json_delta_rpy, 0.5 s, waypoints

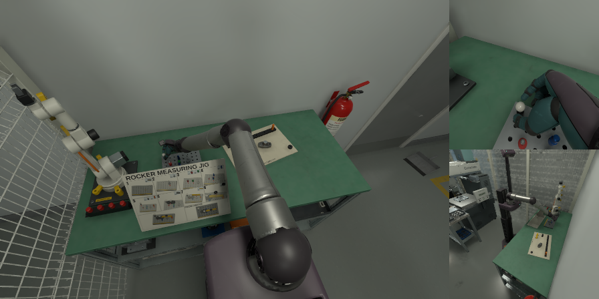R 689 346 69, -8 55 -83, 99 14 0, 16, tips 15 25 124, 15 69 125, 7 44 74, -10 40 66, -21 39 60. Base. Head -11 53. Camera 17 140 927, 59 -12 -80, -20 -98 0

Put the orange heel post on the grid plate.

{"arm": {"position": {"x": 0.8, "y": -6.2, "z": 19.6}, "grip": 0.19, "thumb": {"thumb_x": 1.0, "thumb_y": -2.0, "thumb_z": 0.0}, "index": {"index_x": 0.0, "index_y": 2.0, "index_z": 0.0}, "middle": {"middle_x": -0.1, "middle_y": 0.4, "middle_z": -0.6}, "ring": {"ring_x": 0.0, "ring_y": 0.1, "ring_z": 0.0}, "little": {"little_x": 0.2, "little_y": -0.1, "little_z": 0.1}}, "base": {"forward": 0.0, "left": -0.1, "turn_left": 0.0}}
